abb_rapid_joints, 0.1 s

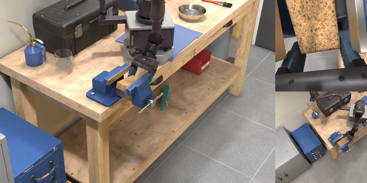R joints 4 44 0 138 38 -40 3, 322 -99 67, 44 -43 -79, -70 -71 0, 66. Camera 1842 -363 1138, -80 14 -59, 15 99 2
MoveAbsJ [4.3,44.2,-0.3,138.2,38.1,-39.9,2.8], vmax, fine, tool0;
g_MoveTo 66.3;

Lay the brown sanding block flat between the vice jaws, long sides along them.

MoveAbsJ [4.3,44.2,-0.2,138.2,38.1,-39.9,2.7], vmax, fine, tool0;
g_MoveTo 76.3;
